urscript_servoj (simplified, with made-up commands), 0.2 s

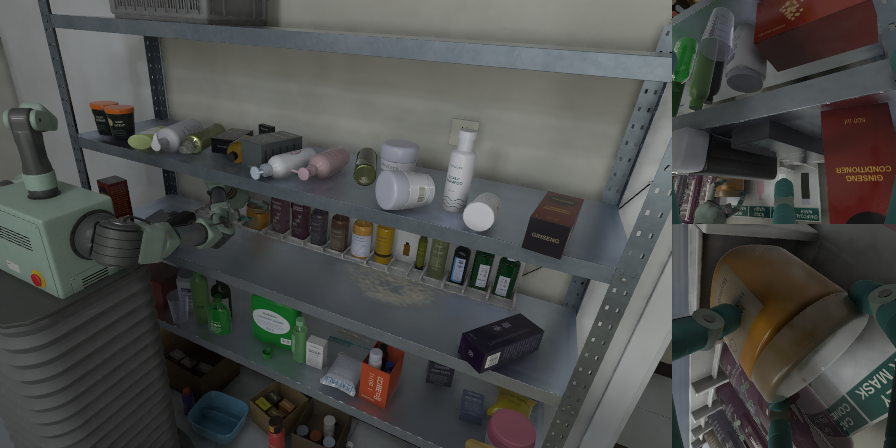R joints 68 0 -52 60 43 -100 87, 758 -56 1055, 69 -17 -71, 69 -17 71, 88, tips 0 -40 143, 52 25 149, -52 25 149. L joints -47 66 50 139 102 -83 -34, 326 395 1026, 46 -25 -85, 2 96 -27, 142, tips 0 82 147, 71 -41 147, -71 -41 147. Torso joints 453. Base. Camera -483 -1029 1766, 81 39 -44, 45 -89 5
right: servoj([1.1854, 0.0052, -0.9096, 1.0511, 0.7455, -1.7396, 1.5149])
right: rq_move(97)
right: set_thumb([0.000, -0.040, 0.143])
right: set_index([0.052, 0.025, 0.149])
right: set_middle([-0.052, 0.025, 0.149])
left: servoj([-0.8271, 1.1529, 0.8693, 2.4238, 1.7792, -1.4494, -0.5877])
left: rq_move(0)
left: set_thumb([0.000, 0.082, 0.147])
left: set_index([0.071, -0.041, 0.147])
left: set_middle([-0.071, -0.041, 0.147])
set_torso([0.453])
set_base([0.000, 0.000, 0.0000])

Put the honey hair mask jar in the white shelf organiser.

right: servoj([1.1773, 0.0063, -0.9144, 1.0538, 0.7333, -1.7297, 1.5169])
right: rq_move(124)
right: set_thumb([0.000, -0.034, 0.142])
right: set_index([0.032, 0.021, 0.148])
right: set_middle([-0.033, 0.022, 0.148])
left: servoj([-0.8276, 1.1515, 0.8711, 2.4244, 1.7801, -1.4504, -0.5883])
set_base([0.000, 0.000, 0.0001])
